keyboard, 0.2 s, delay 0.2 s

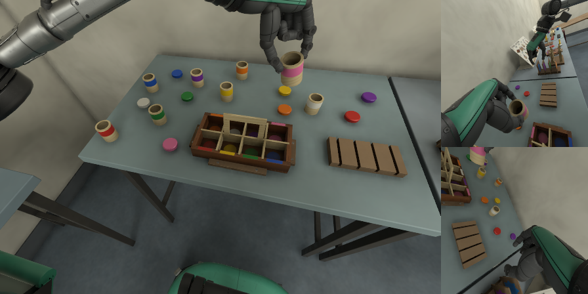R 416 242 268, 16 99 6, -36 1 93, 28, tips 15 17 124, 15 76 126, 7 44 74, -10 40 66, -21 39 60. L 119 200 336, 34 93 -12, -89 27 -37, 21, tips 15 -22 124, 15 -70 126, 6 -45 63, -10 -43 55, -22 -42 51. Base. Camera 431, -4 81 58, 100 5 0

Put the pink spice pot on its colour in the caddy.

L> d3 f43 s4 k2 e4 j5 x15
